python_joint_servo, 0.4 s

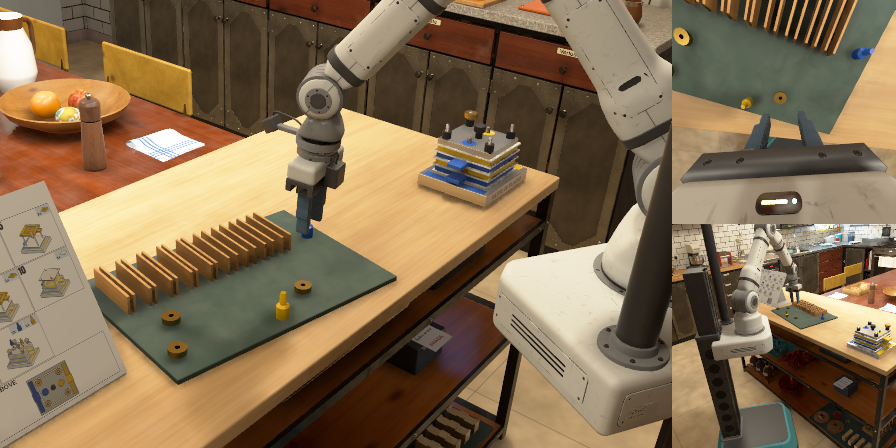R joints -53 33 107 -3 36 12, 388 417 150, 7 3 -100, 68 -73 2, 39. Torso joints 550. Base. Camera -692 854 775, 80 -36 -48, -38 -92 5
arm.servo_j([-0.919, 0.580, 1.872, -0.061, 0.620, 0.217])
arm.gripper.move(0.039)
torso.move(0.550)
base.move(0.000, 0.000, 0.000)

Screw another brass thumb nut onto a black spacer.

arm.servo_j([-0.918, 0.746, 1.824, -0.004, 0.552, 0.201])
arm.gripper.move(0.043)
